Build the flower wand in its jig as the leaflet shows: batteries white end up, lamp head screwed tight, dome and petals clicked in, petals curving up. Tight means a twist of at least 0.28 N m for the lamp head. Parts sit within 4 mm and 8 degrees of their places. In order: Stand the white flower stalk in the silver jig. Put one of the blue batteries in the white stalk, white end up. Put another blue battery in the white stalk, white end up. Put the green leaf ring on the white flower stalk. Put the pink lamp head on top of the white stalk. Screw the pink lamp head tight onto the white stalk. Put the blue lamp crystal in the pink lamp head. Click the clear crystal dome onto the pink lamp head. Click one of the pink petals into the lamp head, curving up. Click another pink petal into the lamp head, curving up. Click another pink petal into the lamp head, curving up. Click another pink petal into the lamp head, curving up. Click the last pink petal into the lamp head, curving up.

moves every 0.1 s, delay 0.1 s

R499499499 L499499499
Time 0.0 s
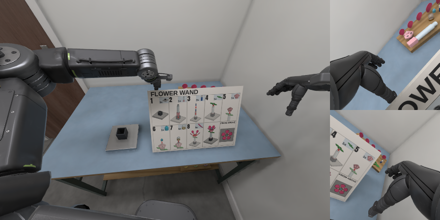C545 R593561317500600500512500599080t513490603i518589604m503590605r489590602l476588586e608503221 L489582361500600500488500401081t513510603i518411604m503410605r489410602l476412586e417530307 E506545

L494499500
L486499500
L474500502
L461500503
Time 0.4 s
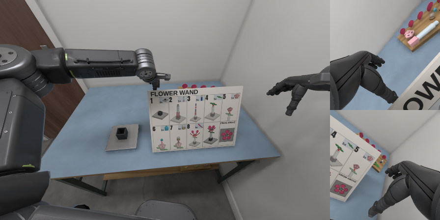C545 R593561317500600500512500599080t513490603i518589604m503590605r489590602l476588586e607503221 L485582362500600500488500401081t513510603i518411604m503410605r489410602l476412586e413531305 E506545

L453500504
L451499504e467505481
L457499504
L465499503
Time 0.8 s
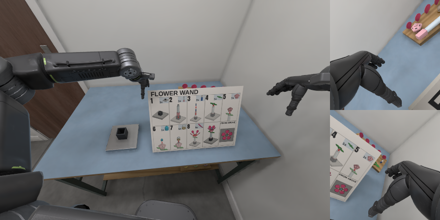C545 R593561317500600500512500599080t513490603i518589604m503590605r489590602l476588586e608504221 L470582364500600500488500401081t513510603i518411604m503410605r489410602l476412586e403533300 E506545

L477500502
L488500500
hold
L499499499
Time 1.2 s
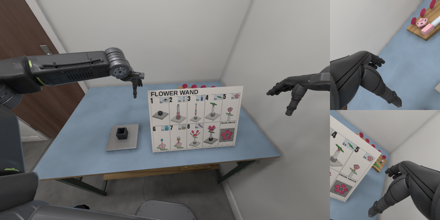C545 R593561317500600500512500599080t513490603i518589604m503590605r489590602l476588586e608503221 L464582364500600500488500401081t513510603i518411604m503410605r489410602l476412586e399534297 E506545

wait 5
L499499498
hold
hold
hold
L500499499
R500496499e500497501 L500496499e501496501
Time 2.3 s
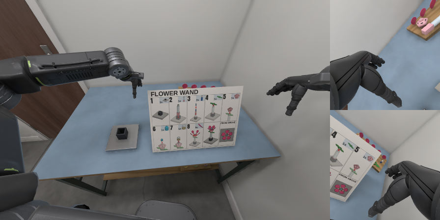C545 R593561317500600500512500599080t513490603i518589604m503590605r489590602l476588586e608503221 L464582364500600500488500401081t513510603i518411604m503410605r489410602l476412586e399534297 E506545

R500491499e500492501 L500491499e501491501
R500485499e500485501 L500485499e501485501
R499479498e500479501 L500479499e501480501
R499473498e500475501 L499473499e501475500
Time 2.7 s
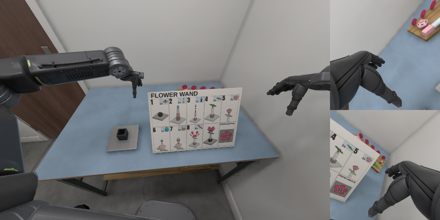C545 R593561317500600500512500599080t513490603i518589604m503590605r489590602l476588586e608503221 L464582364500600500488500401081t513510603i518411604m503410605r489410602l476412586e399534297 E506545

R499468499e500473500 L499468499e501472500
R500467499e500473501 L499467499e501472500
R500469499e500473501 L500469499e501473500
R500472499e500473501 L500472499e501474501
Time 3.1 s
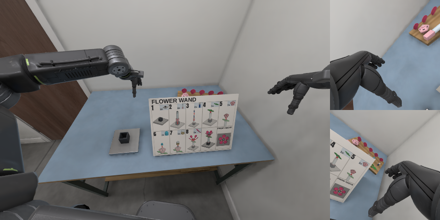C545 R593559317500600500512500599080t513490603i518589604m503590605r489590602l476588586e608503221 L464580364500600500488500401081t513510603i518411604m503410605r489410602l476412586e399533297 E506545

R499473499e500473502 L500473499e501474501
R499474499e500473502 L500474499e501474501
R499473499e500473502 L499473499e501473500
R500472499e500473501 L499473499e500473500
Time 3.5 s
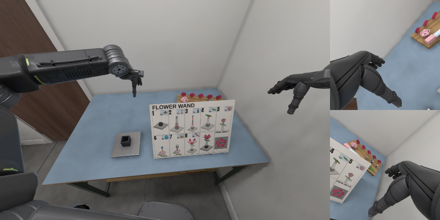C545 R593560317500600500512500599080t513490603i518589604m503590605r489590602l476588586e608503221 L464580364500600500488500401081t513510603i518411604m503410605r489410602l476412586e399533297 E506545

R500473499e500473501 L499473499e500474500
R500473499e500473501 L500473499e501474501
R499473499e500474501 L500473499e501474501
R499474499e500474501 L500474499e501474501
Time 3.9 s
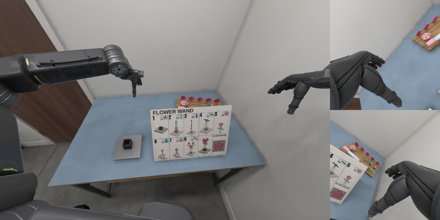C545 R593559317500600500512500599080t513490603i518589604m503590605r489590602l476588586e608503221 L464580364500600500488500401081t513510603i518411604m503410605r489410602l476412586e399533297 E506545

R499474498e500474501 L499474499e500475500
R500475498e500474501 L499474498e500475501
R500474499e500474501 L499474498e500474501
R500474499e500474502 L500474498e501474501
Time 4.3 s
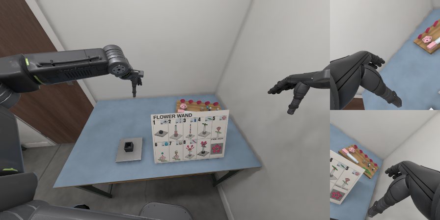C545 R593560317500600500512500599080t513490603i518589604m503590605r489590602l476588586e608503221 L464580364500600500488500401081t513510603i518411604m503410605r489410602l476412586e399533297 E506545

R499474499e500474502 L500474499e501474501
R499473499e500474501 L500473499e501474501
R499475499e500474502 L500475499e501475501
R500479498e500474502 L499479499e500477501
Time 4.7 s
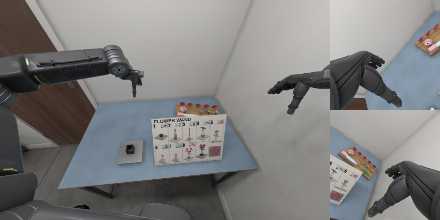C545 R593560317500600500512500599080t513490603i518589604m503590605r489590602l476588586e607503221 L464580364500600500488500401081t513510603i518411604m503410605r489410602l476412586e399533297 E506545

R500485498e500480503 L499485499e500482501
hold
hold
L500499499
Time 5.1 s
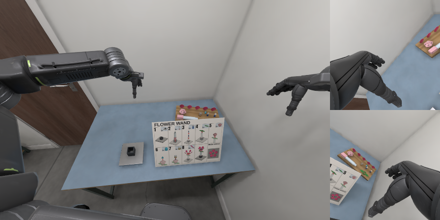C545 R593561317500600500512500599080t513490603i518589604m503590605r489590602l476588586e608503221 L464582364500600500488500401081t513510603i518411604m503410605r489410602l476412586e399534297 E506545

hold
hold
B500499502
B501498508
B502495516
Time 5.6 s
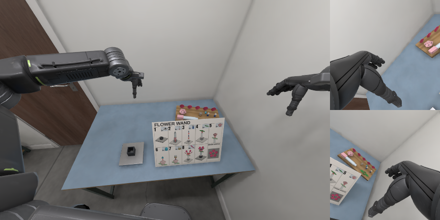C545 R593561317500600500512500599080t513490603i518589604m503590605r489590602l476588586e608503221 L464582364500600500488500401081t513510603i518411604m503410605r489410602l476412586e399534297 E506545

B502492525
B503489534
B504486542
B506484550
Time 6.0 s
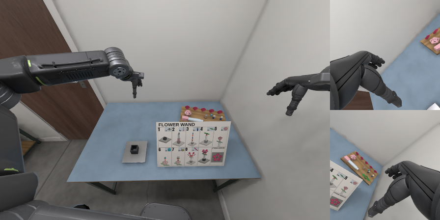C545 R593561317500600500512500599080t513490603i518589604m503590605r489590602l476588586e608503221 L464582364500600500488500401081t513510603i518411604m503410605r489410602l476412586e399534297 E506545

B506482557
B507480563
B508478569
B509477574
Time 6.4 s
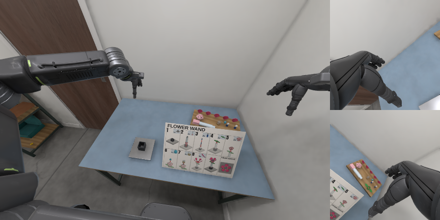C545 R593561317500600500512500599080t513490603i518589604m503590605r489590602l476588586e608503221 L464582364500600500488500401081t513510603i518411604m503410605r489410602l476412586e399534297 E506545

B509475577
B509474580
B509474583
B510474584
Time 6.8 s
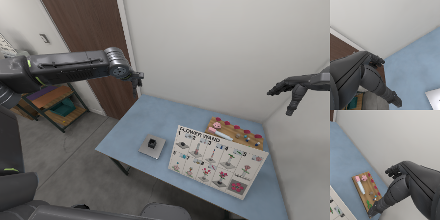C545 R593561317500600500512500599080t513490603i518589604m503590605r489590602l476588586e607503221 L464582364500600500488500401081t513510603i518411604m503410605r489410602l476412586e399534297 E506545

B510473584
B510474584
B509474582
B509475579
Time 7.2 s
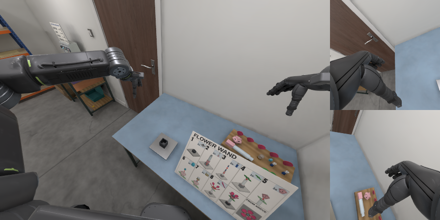C545 R593561317500600500512500599080t513490603i518589604m503590605r489590602l476588586e607503221 L464582364500600500488500401081t513510603i518411604m503410605r489410602l476412586e399534297 E506545

B509476576
B508478571
B507479566
B507481560
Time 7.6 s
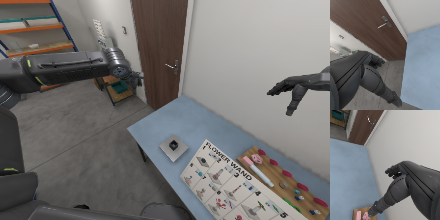C545 R593561317500600500512500599080t513490603i518589604m503590605r489590602l476588586e607503221 L464582364500600500488500401081t513510603i518411604m503410605r489410602l476412586e399534297 E506545

B506483553
R499499499 B505485546
B504488538
B503491530
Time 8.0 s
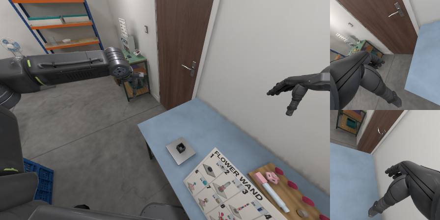C545 R593561317500600500512500599080t513490603i518589604m503590605r489590602l476588586e607503219 L464582364500600500488500401081t513510603i518411604m503410605r489410602l476412586e399534298 E506545

B502493521
B501496512
hold
hold
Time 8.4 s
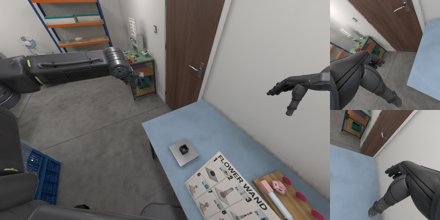C545 R593561317500600500512500599080t513490603i518589604m503590605r489590602l476588586e607503221 L464582364500600500488500401081t513510603i518411604m503410605r489410602l476412586e398534297 E506545

hold
hold
hold
hold
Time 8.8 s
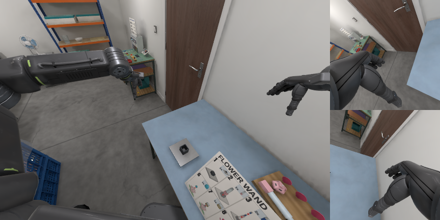C545 R593561317500600500512500599080t513490603i518589604m503590605r489590602l476588586e608503221 L464582364500600500488500401081t513510603i518411604m503410605r489410602l476412586e399534297 E506545

E487502
E460505
E426509
E394513
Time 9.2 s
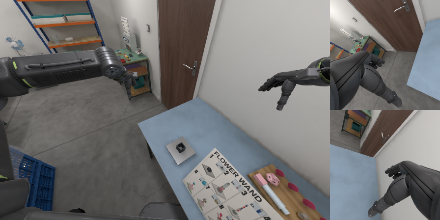C546 R580561329500600500499500600080t513490603i518589604m503590605r489590602l476588586e608503236 L447582359500600500501500400081t513510603i518411604m503410605r489410602l476412586e391533284 E499546

E373515
E367516
E377515
E402512
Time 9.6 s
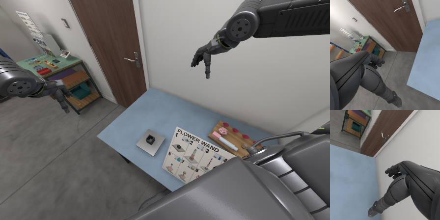C550 R517559358500600500448500585080t513490603i518589604m503590605r489590602l476588586e588502292 L387580315500600500552500415081t513510603i518411604m503410605r489410602l476412586e378532222 E468550

E438507
hold
hold
hold
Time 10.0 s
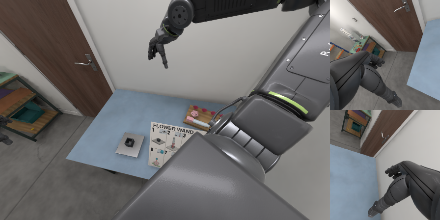C551 R490559360500600500431500572080t513490603i518589604m503590605r489590602l476588586e573501310 L372580290500600500569500428081t513510603i518411604m503410605r489410602l476412586e382531197 E456551

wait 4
Rr500499500
Ri501500500r500485501l500495502
Ri502500500m501500500r501459492l503472506
Rm502500500r502447467l506450491
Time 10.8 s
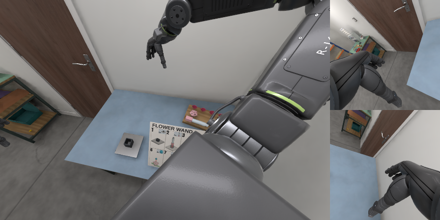C551 R489559360500600500431500572080t513490603i519589604m504590605r490571603l477579590e573501311 L371580290500600500569500428081t513510603i518411604m503410605r489410602l476412586e382531197 E456551

Rr502463457l506452467
Rr501485466l501474462
Rl501495475
Rr500499494l501501490
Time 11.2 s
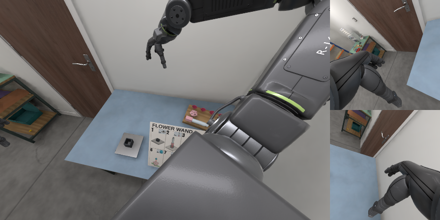C551 R489559360500600500431500572080t513489603i520589604m505590605r491533560l481532554e573501311 L371580290500600500569500428081t513510603i518411604m503410605r489410602l476412586e382531197 E456551

R501500499t500502501i500495501m500498500r500500496l501501496
R505508500502498500500t500507501i500490501m500492500
R511520502504496499500t500511501i500486501m500488500
R520536503507492498500t500512501i500488500m500488500
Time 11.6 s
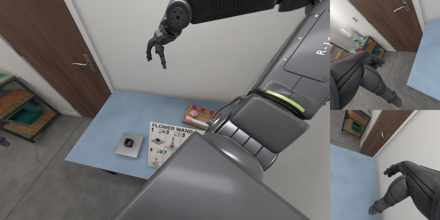C551 R491561360500600502429499571072t513496604i520579606m505582605r491533556l482533550e574502311 L371580290500600500569500428081t513510603i518411604m503410605r489410602l476412586e382531197 E456551

R528550505509488497500t500512500i500490500m500488500e517518503
R533560504511484497500t500506500i500496500m500495500e519522503
R536566503511482496500t500504500i500497500m500495500e518523504
R538567502511479495500t500504500m500498500e517523504
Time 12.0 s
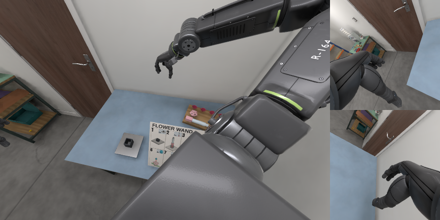C551 R501580363502599513419494558052t513506605i520570606m505572605r491533556l482533550e580509311 L371580290500600500569500428081t513510603i518411604m503410605r489410602l476412586e382531197 E456551

R540567501511478495500t501518498i500492499m500492498r500501498l500500498e514523505
R542566499511476495500t500502500i501500500m500498500r500501500l500499500e511520505
R544565497510474495500i500502500l500499500e507520507
R546563496510472495500r500500501l500500501e502515510
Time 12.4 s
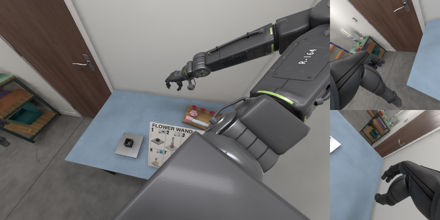C551 R514603363502596527406493532043t513513605i520568605m505568605r491534555l482532550e585517313 L371580290500600500569500428081t513510603i518411604m503410605r489410602l476412586e382532197 E456551

R548561496510471495500e497514514
R549558495510469495500
R550556493508467496500
R551553492507465496500
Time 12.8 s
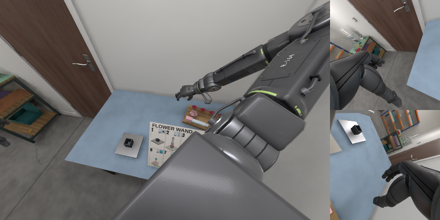C551 R530623363495593537400496496047t513509605i520569605m505569605r491534556l482533550e583522318 L371580290500600500569500428081t513510603i518411604m503410605r489410602l476412586e382532197 E456551

R552550491505463496500
R553548490503462496500
R552546490501461496500
R551544490500461497500
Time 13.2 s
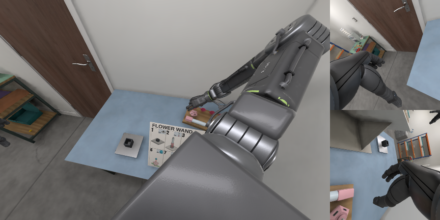C551 R547640360481591537412501453047t513509605i520569605m505569605r491534556l482533550e582533325 L371580290500600500569500428081t513510603i518411604m503410605r489410602l476412586e382532197 E456551

R549543491499461497500
R545541492498463498500
R540540493498466498500
R530537496499472498500
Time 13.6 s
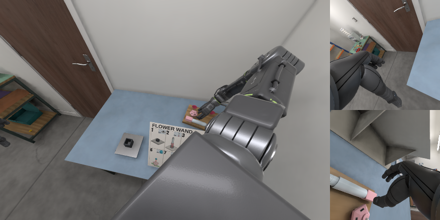C551 R561653357469592525437501422047t513509605i520569605m505569605r491534556l482533550e583547326 L371580290500600500569500428081t513510603i518411604m503410605r489410602l476412586e382532197 E456551

R519536498499479499500
R507533500500488499500
R499529502
R495519502
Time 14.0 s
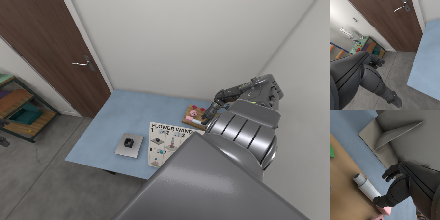C551 R567667356465592516458499409047t513509605i520569605m505569605r491534556l482533550e584571322 L371580290500600500569500428081t513510603i518411604m503410605r489410602l476412586e382532197 E456551

R496509502
hold
hold
R499499499500500500500
hold
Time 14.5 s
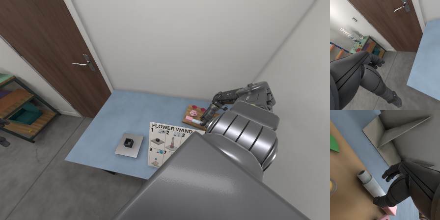C551 R567669357466592516458500409047t513509605i520569605m505569605r491534556l482533550e584574322 L371580290500600500569500428081t513510603i518411604m503410605r489410602l476412586e382532197 E456551

hold
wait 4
R499498498
hold
hold
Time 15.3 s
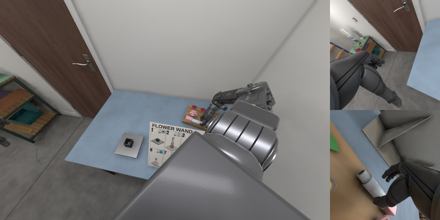C551 R566669356466593516458500409047t513509605i520569605m505569605r491534556l482533550e584574322 L371580290500600500569500428081t513510603i518411604m503410605r489410602l476412586e382532197 E456551

hold
R497505500501499500500
R494512501
R492516502
